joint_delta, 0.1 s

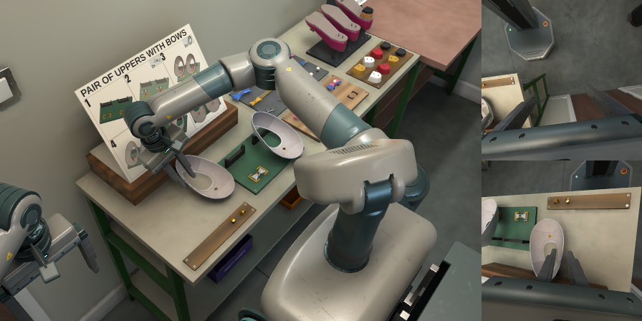R joints 96 21 -103 92 -80 98 -106, 583 -134 79, -19 -27 -95, 6 96 -28, 28. L joints 115 61 -87 126 -65 103 -112, 438 308 279, 0 0 -100, 0 100 0, 128. Torso joints 636. Base. Camera -54 382 1072, 43 -50 -75, -76 -65 0

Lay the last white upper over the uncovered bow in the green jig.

R498499487501499491495496 B500500500
